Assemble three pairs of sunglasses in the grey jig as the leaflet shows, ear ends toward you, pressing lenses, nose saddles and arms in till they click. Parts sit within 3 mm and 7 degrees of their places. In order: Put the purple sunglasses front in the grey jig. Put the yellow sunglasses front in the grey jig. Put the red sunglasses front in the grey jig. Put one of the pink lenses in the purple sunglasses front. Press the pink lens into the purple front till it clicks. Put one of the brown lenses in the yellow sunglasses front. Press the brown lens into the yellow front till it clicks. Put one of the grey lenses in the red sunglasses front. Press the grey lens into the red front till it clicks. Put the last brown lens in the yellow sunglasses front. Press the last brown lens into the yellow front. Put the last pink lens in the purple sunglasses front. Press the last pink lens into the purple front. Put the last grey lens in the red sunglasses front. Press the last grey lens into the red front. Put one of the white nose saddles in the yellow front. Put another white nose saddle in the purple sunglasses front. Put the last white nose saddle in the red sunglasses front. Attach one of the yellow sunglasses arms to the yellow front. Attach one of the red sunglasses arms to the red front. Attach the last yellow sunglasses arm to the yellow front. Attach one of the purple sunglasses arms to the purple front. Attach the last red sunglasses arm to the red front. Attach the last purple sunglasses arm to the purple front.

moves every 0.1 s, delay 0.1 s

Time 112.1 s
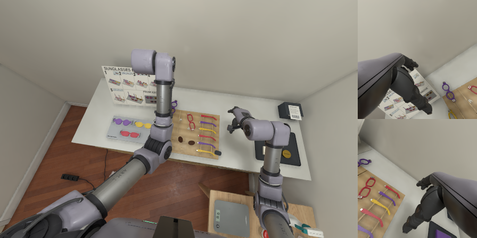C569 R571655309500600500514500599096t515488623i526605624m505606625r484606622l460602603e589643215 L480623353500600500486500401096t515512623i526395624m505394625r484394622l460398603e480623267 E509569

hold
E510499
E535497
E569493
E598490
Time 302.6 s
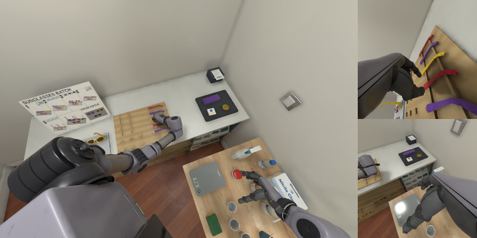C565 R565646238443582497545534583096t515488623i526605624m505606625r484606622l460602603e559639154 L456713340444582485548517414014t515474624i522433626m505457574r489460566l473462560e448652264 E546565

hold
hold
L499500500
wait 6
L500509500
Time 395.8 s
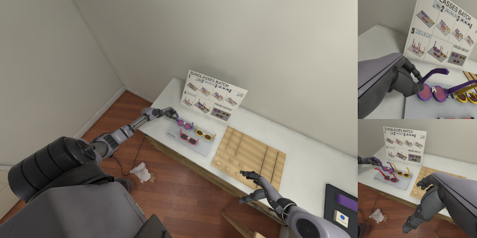C565 R571645236443582497544534583096t515488623i526605624m505606625r484606622l460602603e566639151 L499710347574556464470479407001t516466624i521445625m505455563r488457555l472460551e417644278 E546565

L499505496
L499503497
L500501498
L500499499
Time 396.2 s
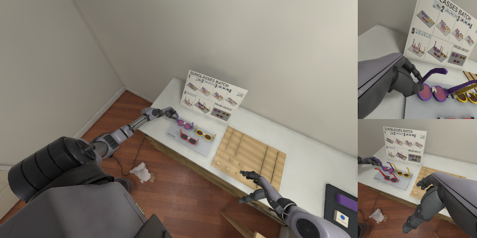C565 R571645236443582497544534583096t515488623i526605624m505606625r484606622l460602603e566639152 L499709347574556464470479407001t515465624i521445625m505455562r488457555l472460551e417644278 E546565

hold
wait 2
Lt503485495i499513494
L500500499t500499500i500501500
L500499499t500501500i500499500
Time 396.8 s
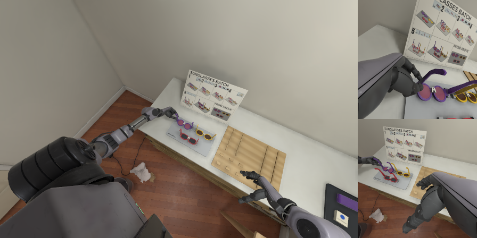C565 R571645236443582497544534583096t515488623i526605624m505606625r484606622l460602603e566638152 L499709347574557464471479407001t514465624i521445625m505455562r488457555l472460551e417644278 E546565

L500499500
Lt500501500i500500499
hold
Lt501505500i501495500m500500501r500500501
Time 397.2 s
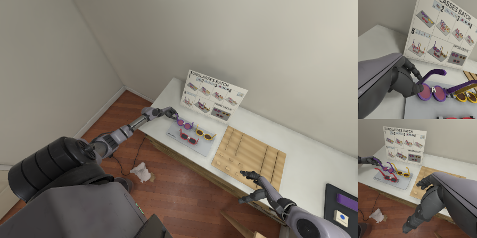C565 R571645236443582497544534583096t515488623i526605624m505606625r484606622l460602603e566638152 L499709347574557464471479407004t514467625i521442626m505455562r488457555l472460551e417644278 E546565

Lt501507499i501491500m500501505r500502505l500501504
Lt501505499i501493500m500502507r500503506l501503505
Lt500501500m500502508r500503507l501502506
L497498502t500501500i500498500m500500506r500501506l500501505
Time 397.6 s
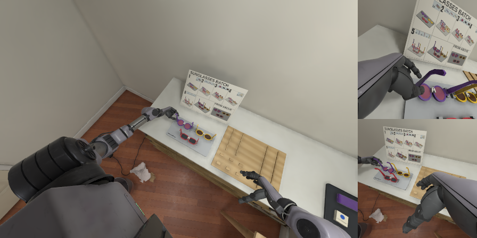C565 R571645236443582497544534583096t515488623i526605624m505606625r484606622l460602603e566638152 L499709347574557464471479407013t515473624i522435625m505456567r488459560l473461554e417644278 E546565

L489494506t500504500i500495500m500499504
L482487509t501508500i501492500l500500502
L482476509t500510500i501490500m500500502
L484465505t500511500i501490500m500500501
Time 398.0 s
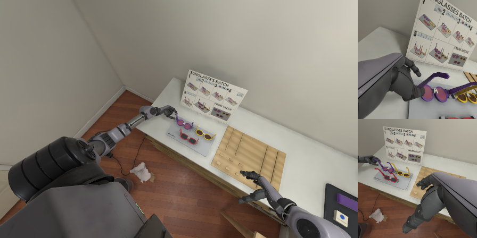C565 R571645236443582497544534583096t515488623i526605624m505606625r484606622l460602603e566638152 L495706350574557464471479407019t515477624i523430625m505456573r489460565l473462559e412642279 E546565

L484455500t500511500i501490500
L484451495
L485451493
L488457493
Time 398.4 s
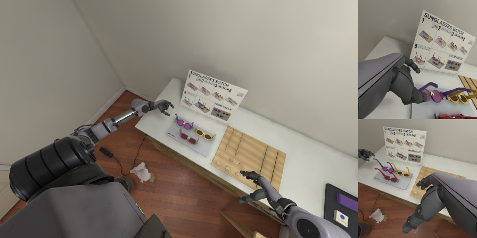C565 R571645236443582497544534583096t515488623i526605624m505606625r484606622l460602603e566638152 L488688350574557464471479407038t515489624i524418625m505456574r489460566l473462559e396631283 E546565

L491468494
L495480496
L498490497
L500497499
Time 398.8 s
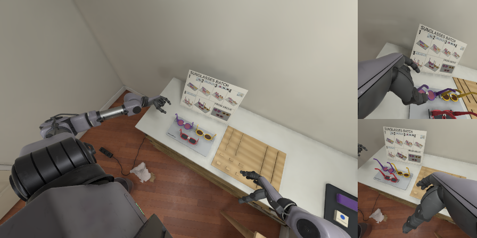C565 R571645236443582497544534583096t515488623i526605624m505606625r484606622l460602603e566638152 L483673348574557464471479407040t515491624i524417625m505456574r489460566l473462559e383615289 E546565

hold
hold
hold
hold
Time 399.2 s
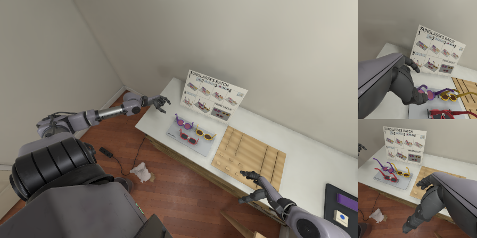C565 R571645236443582497544534583096t515488623i526605624m505606625r484606622l460602603e566638152 L483673347574557464471479407040t515491624i524417625m505456574r489460566l473462559e383614289 E546565

hold
hold
hold
hold
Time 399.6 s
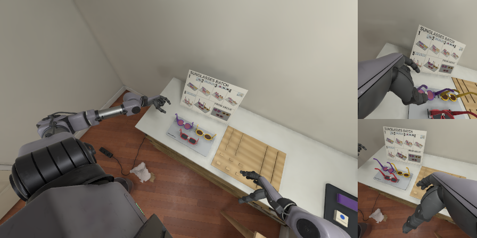C565 R571645236443582497544534583096t515488623i526605624m505606625r484606622l460602603e566639152 L483673347574557464471479407040t515491624i524417625m505456574r489460566l473462559e383614289 E546565

hold
hold
hold
hold
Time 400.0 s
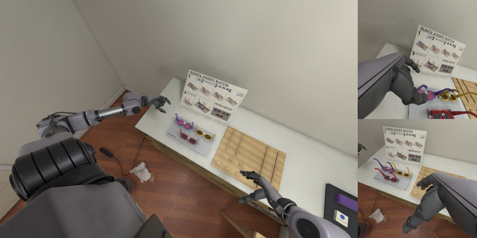C565 R571645236443582497544534583096t515488623i526605624m505606625r484606622l460602603e566639152 L483673347574557464471479407040t515491624i524417625m505456574r489460566l473462559e383614289 E546565

done
